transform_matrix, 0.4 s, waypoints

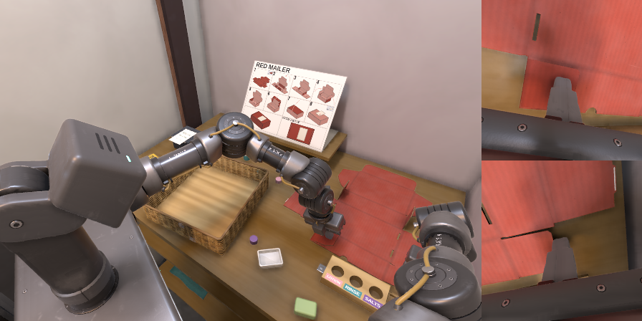R 707 -233 17, 7 2 -100, 28 -96 1, 0. L 632 15 23, 33 -13 -93, 28 -93 22, 0. Base. Camera 132 -267 751, 42 66 -62, 82 -57 -5
right matrix: 0.957 0.282 0.072 0.707 0.281 -0.959 0.016 -0.233 0.074 0.005 -0.997 0.017; gripper: 0.000
left matrix: 0.902 0.276 0.333 0.632 0.333 -0.935 -0.126 0.015 0.276 0.225 -0.934 0.023; gripper: 0.000
base: 0.000 0.000 0.000

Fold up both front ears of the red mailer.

right matrix: 0.958 0.281 0.048 0.703 0.277 -0.957 0.081 -0.217 0.069 -0.065 -0.996 0.051
left matrix: 0.904 0.277 0.327 0.632 0.332 -0.935 -0.127 0.015 0.270 0.223 -0.937 0.014; gripper: 0.001
